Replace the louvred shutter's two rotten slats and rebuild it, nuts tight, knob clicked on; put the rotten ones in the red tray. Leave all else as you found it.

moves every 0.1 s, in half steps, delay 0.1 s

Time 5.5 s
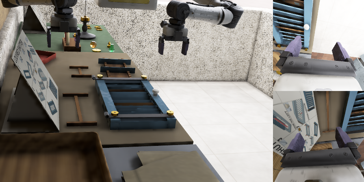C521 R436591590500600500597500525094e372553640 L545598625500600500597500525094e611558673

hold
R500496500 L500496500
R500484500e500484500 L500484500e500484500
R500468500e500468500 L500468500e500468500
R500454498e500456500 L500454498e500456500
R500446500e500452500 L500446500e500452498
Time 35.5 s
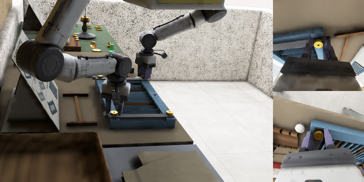C521 R520640665500600500552500415033e590553669 L490639552499600500403499524033e437576493

R500500498500618500500 L500500500500618500500
R500500498500618500500 L502500498498618500500
R500500498500618500500e511526474 L502500500498618500500e456492565
R498500502500620500500 L500500502500618500500
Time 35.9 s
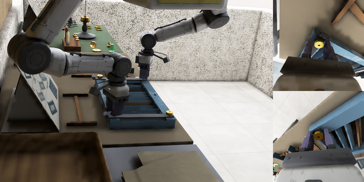C521 R520640665500600500471500404033e594559664 L490639552499600500453500588033e427574504

R498500502500618500500 L500500502500618500500
R500502500500618500500 L500500500498618500500
R502500498500618500500e508528469 L502500500498618500500
R500500500500618500500 L500500500500618500500
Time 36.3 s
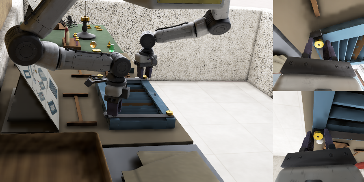C521 R520640665500600500409500459033e596565658 L490639552500600500535500594033e419572517

R500500500500618500500 L500500500500618500500
R500500498500620500500 L500500500500618500500
R500500498500620500500e501530462 L500500500498620500500
R500500500500610500488 L500500500498612500488
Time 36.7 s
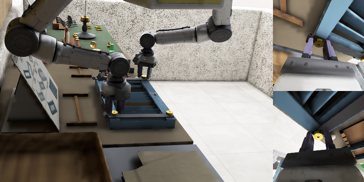C521 R520640665500600500409500541033e597571650 L490639552500600500593500536033e414570532

R500500502500570498500 L498500502500572500500
R500500500502528498500
hold
R500500500500500500500
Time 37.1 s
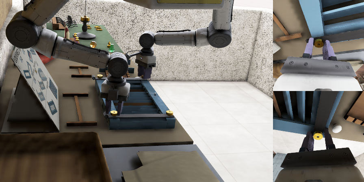C521 R520640665501600500442500581031e597575645 L490639552500600500599500483025e413567543

hold
hold
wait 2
L502500500
L504502501
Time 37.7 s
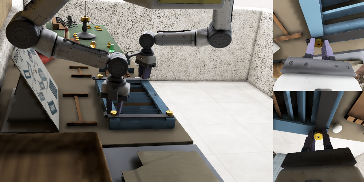C521 R520640665501600500442500581025e597575645 L490639552500600500599500484024e413567543

L508502503
hold
hold
hold
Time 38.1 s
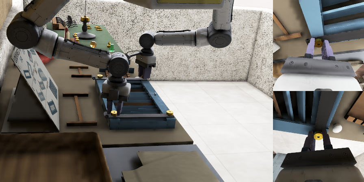C521 R520640665501600500442500581025e597575645 L490639552499600500599501484025e414567544

R500500500500454502500 L506502503500454498500
R498500500500406502500 L506502503500406498500
R500500500500382500500e500466547 L506502503500382498500e512518421
R500500500500380500500 L504502503502380498500
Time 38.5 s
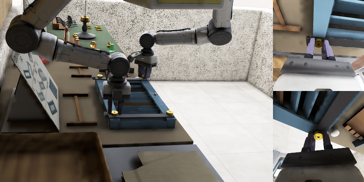C521 R520640665500600500414500551025e597573648 L491639552499600499597501525024e414569537

R500500500500380500500 L504502503502380498500
R500500500500380500500 L502502502502380498500
R500500500500380500500e491468537 L502502502500380498500
R500500500500382500500 L502502502500380500500
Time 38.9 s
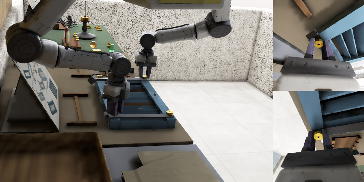C521 R520640665500600500405500469025e596566656 L491639552500600500546500589024e418572521

R500500500500382500500 L502502502500380500500
R500500500500382500500 L500502500500380500500
R500500500500380500500e484468532 L500502500500378498500
R500500500500380500500 L500502500500378500500
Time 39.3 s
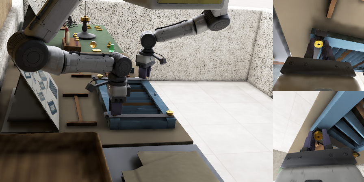C521 R520640665500600500460500408025e594560662 L491639553500600500464500593024e425574508

R500500500500382500500 L500502500500380500500e547506446
R500500500500382500500 L500502498500380500500
R500500500500380500500 L502502498500380500500
R500500500500380500500 L502502498500378500500
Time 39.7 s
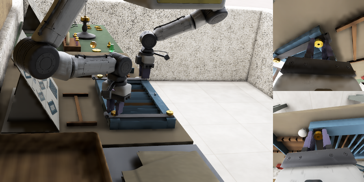C521 R520640665500600500542500409025e591554668 L491639553500600500406500535024e435576496

R500500500500382500500 L502502498500380500500e567502447
R500500500500382500500 L503502496500380500500
R500500500500380500500e473468524 L503502496500380498500
R500500500500380500500 L505502497500380498500
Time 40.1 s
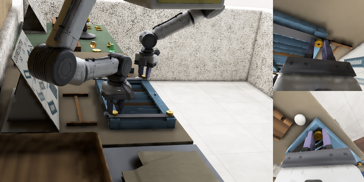C521 R520640665500600500596500471025e588548672 L490639553499600500412500453024e448576485

R500500500500382500500 L504502499500378498500e597496459
R500500500500382500500 L504502499500378500500
R500500500500382500500 L504502499500380500500
R500500500500380500500 L504502499500380500500e622488478
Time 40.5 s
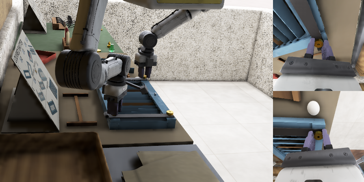C521 R520640665500600500579500561025e581541677 L490639553499600500487500401024e474575475

R500500500500380500500e465470516 L504502499500380498500
R500500500500388500510 L504502499500386498510
R500500500500428500509 L504502499500426500509
L504502501500468500500
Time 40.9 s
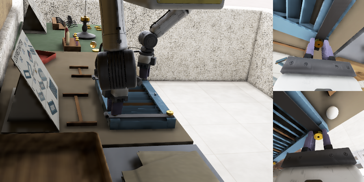C521 R520640665501600500522500598025e576536680 L490639553500600500553500415024e492572474

R498500500500496500500
R500500500
hold
R500500500500508500500 L498500500500508500500
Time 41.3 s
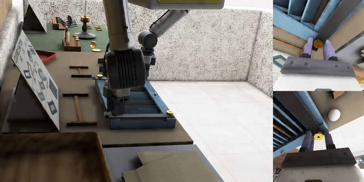C521 R520640665501600500516500599034e575535680 L491639553500600500558500419033e497571474

R500500500500546500500 L500500500500548500500e442510495
R500500500500590500500 L500500500500590500500
R500502500500614500500 L496500499500614500500e371518505
R500500500500618500500 L498500500500618500500
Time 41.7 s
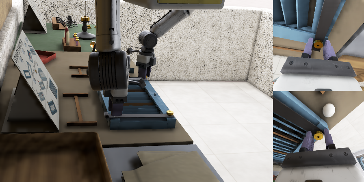C521 R520640665500600500555500583034e578538679 L491639553500600500520500402033e487573474

R502500500500620500500 L500500500500620500500
R500500500502620500500e523526484 L502500500500620498500e386510534
R500502500502618500500 L500500500498618500500
R498500500500618500500 L498500502500618500500
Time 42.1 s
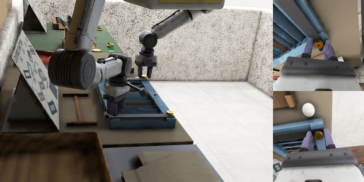C521 R520640665500600500599500514034e584544676 L491639553500600500440500420033e463576478

R500500500500620500500 L500500502500618500500
R500500500500620500500 L500500500500618500500e417500552
R500500500500618500500 L500500500498618500500
R500500500500618500500 L500502500498618500500
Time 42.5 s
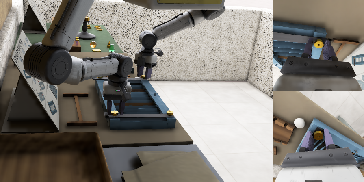C521 R520640665500600500576500435034e588550672 L491639553499600501400499492033e445576487

R502502500500620500500e516526479 L500502500498620500500
R500502500500620500500 L500500500500620500500
R500500500500620500500 L500498502500618500500
R498500500500618500500 L502500500498618500500
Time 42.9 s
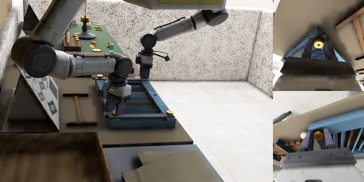C521 R520640665500600500502500400034e592555667 L491639553499600501428499570033e432576499

R500500498500618500500 L500500500498618500500
R500500500500618500500e511526474 L498500500500620500500e458490565
R500500500500618500500 L500500500500618500500
R500500500502620500500 L502500502500618500500
